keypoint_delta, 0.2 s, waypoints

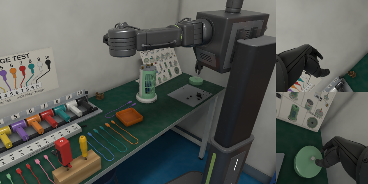R 506 692 1627, 0 100 0, -20 0 98, 16, tips 13 20 105, 13 59 106, 6 37 62, -8 34 56, -18 33 50. L -142 352 1156, -24 91 35, 51 42 -75, 23, tips 13 -15 104, 13 -64 105, 6 -37 62, -8 -33 55, -18 -33 50. Base. Camera 1582, 1 48 88, 100 -2 0

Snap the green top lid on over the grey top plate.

R499506500503500497500500505t500499500i500500500m500500500r500500500l500500499 L499500501504502496499499503t500500500i500500500m500500500r500500500l500500499 B500500500
